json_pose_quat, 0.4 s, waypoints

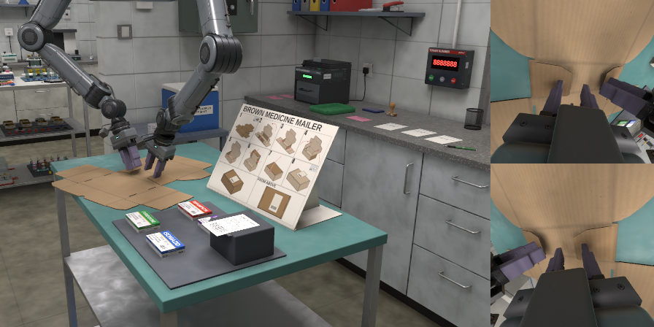R 28 -36 34, 0 42 -91, -1 -91 -42, 36. L 28 61 34, -1 -43 -91, -1 -90 43, 36. Base. Camera -1092 -1242 560, 77 56 -29, 59 -81 1
{"right": {"position": [0.028, -0.036, 0.034], "rotation": [0.218, -0.976, 0.006, -0.001], "gripper": 0.036}, "left": {"position": [0.028, 0.061, 0.034], "rotation": [0.218, 0.976, -0.007, -0.002], "gripper": 0.036}, "base": [0.000, 0.000, 0.000]}

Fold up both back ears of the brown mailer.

{"right": {"position": [0.027, -0.060, 0.066]}, "left": {"position": [0.028, 0.086, 0.066], "rotation": [0.218, 0.976, -0.008, -0.002]}}
